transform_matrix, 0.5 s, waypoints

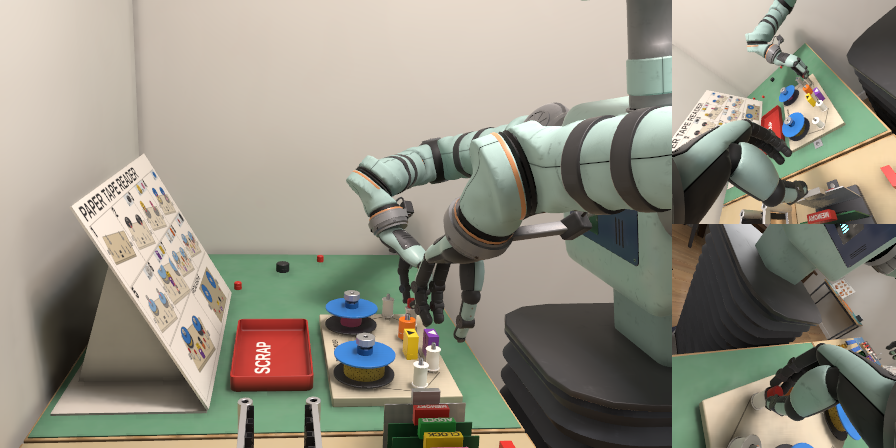R 313 -183 64, 0 0 -100, -50 86 0, 9, tips 13 28 105, 21 49 106, 6 50 105. L 352 171 173, 0 0 -100, -35 94 0, 33, tips 13 -17 104, 18 -62 105, 3 -62 105. Base. Camera 530 802 438, -9 -97 -25, -100 8 3
right matrix: -0.864 -0.503 0.001 0.313 -0.503 0.864 0.004 -0.183 -0.003 0.003 -1.000 0.064; gripper: 0.009; thumb: 0.013 0.028 0.105; index: 0.021 0.049 0.106; middle: 0.006 0.050 0.105
left matrix: -0.938 -0.347 0.004 0.352 -0.347 0.938 -0.001 0.171 -0.004 -0.002 -1.000 0.173; gripper: 0.033; thumb: 0.013 -0.017 0.104; index: 0.018 -0.062 0.105; middle: 0.003 -0.062 0.105
base: 0.000 0.000 0.000

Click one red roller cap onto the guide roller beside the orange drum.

right matrix: -0.945 -0.327 0.001 0.337 -0.327 0.945 0.003 -0.220 -0.002 0.003 -1.000 0.086; gripper: 0.026; thumb: 0.013 0.017 0.104; index: 0.021 0.062 0.106; middle: 0.006 0.062 0.105
left matrix: -0.938 -0.347 0.004 0.352 -0.347 0.938 -0.001 0.171 -0.003 -0.002 -1.000 0.172; middle: 0.003 -0.063 0.105
